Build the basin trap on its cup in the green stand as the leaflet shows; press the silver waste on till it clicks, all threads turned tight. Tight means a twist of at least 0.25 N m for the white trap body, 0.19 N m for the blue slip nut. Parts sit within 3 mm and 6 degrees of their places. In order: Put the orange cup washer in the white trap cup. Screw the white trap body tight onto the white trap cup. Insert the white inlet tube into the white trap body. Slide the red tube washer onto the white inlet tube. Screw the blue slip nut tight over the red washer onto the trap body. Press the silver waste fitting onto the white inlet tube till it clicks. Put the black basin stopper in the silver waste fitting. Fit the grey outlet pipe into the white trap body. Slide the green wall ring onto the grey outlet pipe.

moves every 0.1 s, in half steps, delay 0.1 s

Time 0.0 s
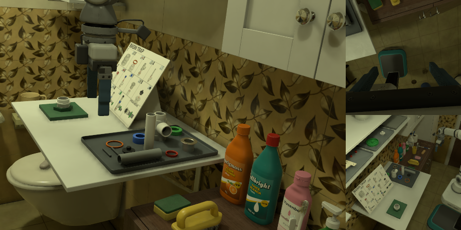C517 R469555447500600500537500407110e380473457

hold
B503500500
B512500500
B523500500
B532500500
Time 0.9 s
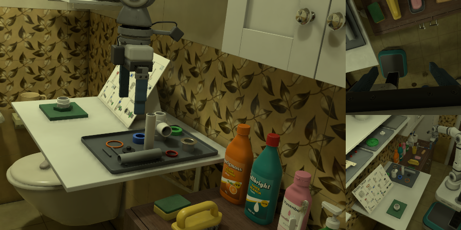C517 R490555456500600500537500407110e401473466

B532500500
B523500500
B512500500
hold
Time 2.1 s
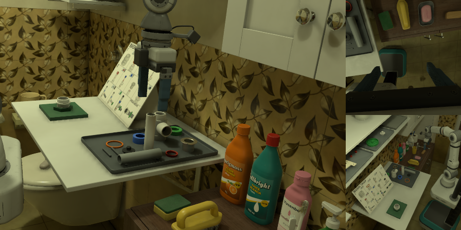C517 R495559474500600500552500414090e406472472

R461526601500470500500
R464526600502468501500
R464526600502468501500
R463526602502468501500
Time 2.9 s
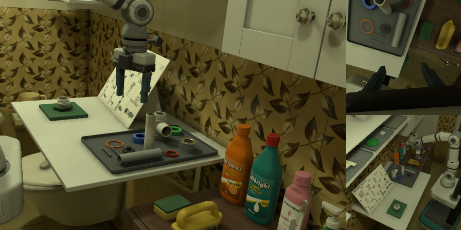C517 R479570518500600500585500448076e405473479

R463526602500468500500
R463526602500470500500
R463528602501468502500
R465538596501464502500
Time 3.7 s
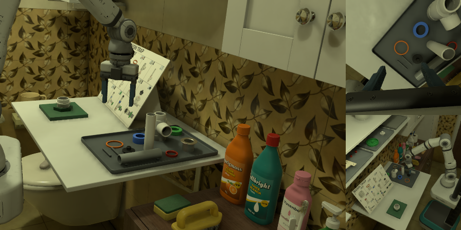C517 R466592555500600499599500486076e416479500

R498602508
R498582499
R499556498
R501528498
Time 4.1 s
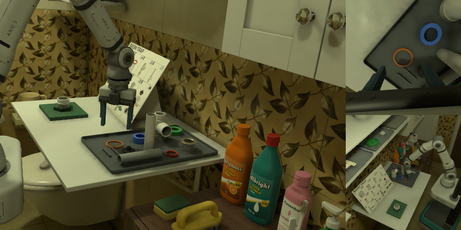C517 R466609556499600500599501486076e424484508

hold
R500500500
hold
R500502500
R500514500
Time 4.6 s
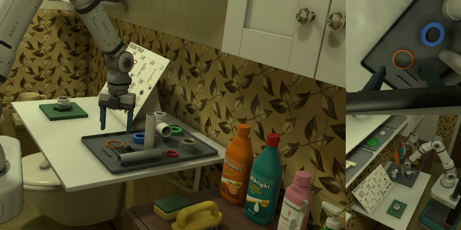C517 R466611556500600500599500485076e424485509

R498528501
R498542501
R498546501
R499540502
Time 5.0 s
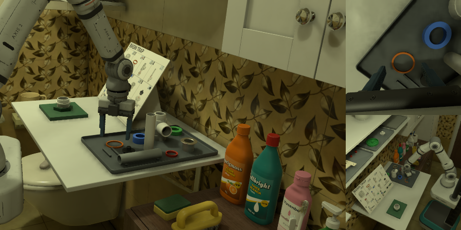C517 R466619556499600500599500485076e428488513

R500530500
R498516499
hold
hold
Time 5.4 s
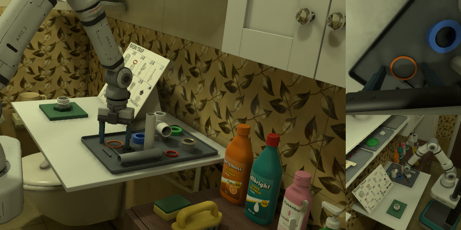C517 R466623556500600500599500485076e430490515

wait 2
R500498500500500500470
hold
R500500500
hold
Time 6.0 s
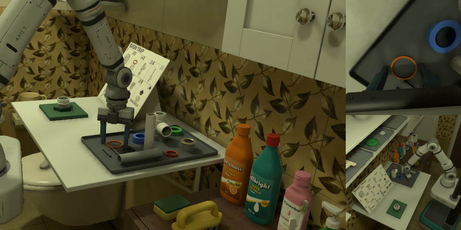C517 R466623556500600500599500485057e429490515

hold
hold
R500496500
R497478503
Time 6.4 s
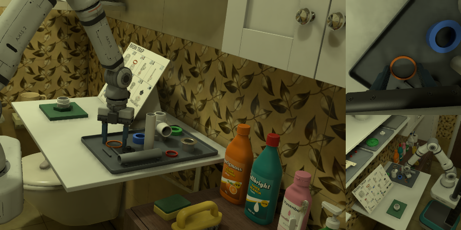C517 R466623556500600500599500485056e429490515

R490458512
R469448535
R449448558
R438460573
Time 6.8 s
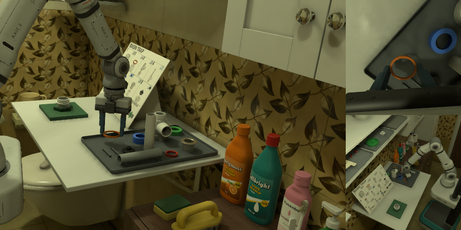C517 R460613563500600500599500485056e422486513

R433474578
R430482579
R430484579
R430484579
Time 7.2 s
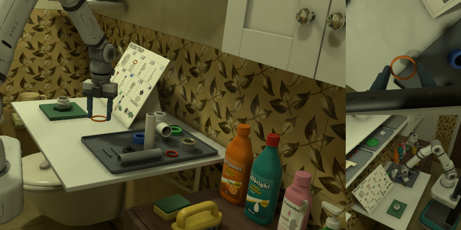C517 R445608581500600499599500485056e415487520

R430484579
R430484579
R430484579
R430482579
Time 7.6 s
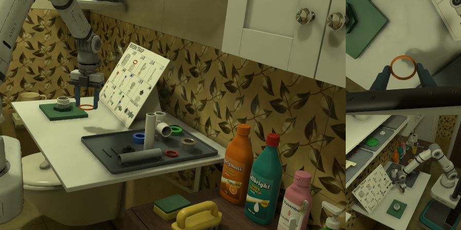C517 R430604598500600499599500485056e408490528

R430484579
R430484579
R430484579
R431484577
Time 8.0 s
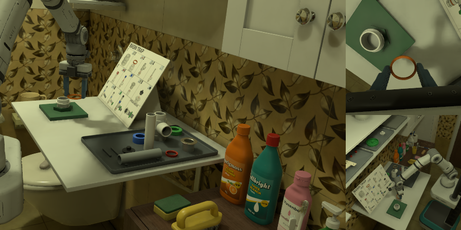C517 R415600616500600499599500485056e402496537

R434484574
R449488558
R465492540
R484496520
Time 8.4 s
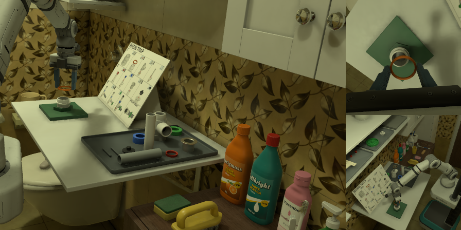C517 R404597629499600500599500486056e397503544

R494498507
hold
hold
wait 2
R501520496
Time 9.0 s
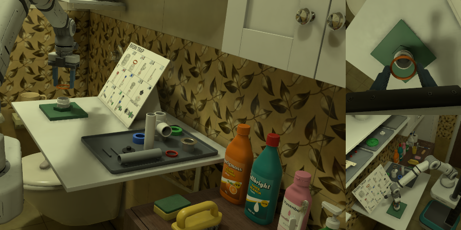C517 R403597630499600500599501486056e396503545

R500540494
R500548494501500498500
R499544496
R499534498
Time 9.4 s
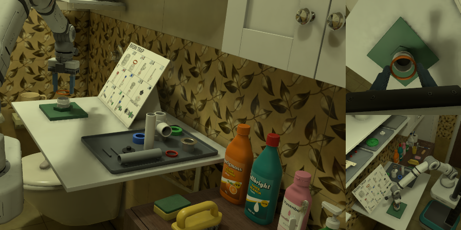C517 R403605628500600500599500485056e396505547

R500524500
R501520498
R501518498
R500512500
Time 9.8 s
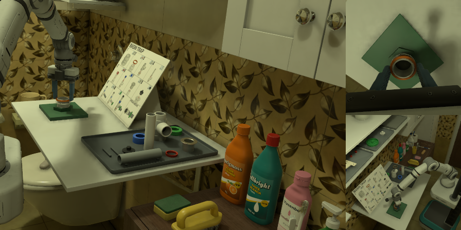C517 R403611628500600500599500486056e396507548

hold
R500500500
hold
R500500500499500502517
hold
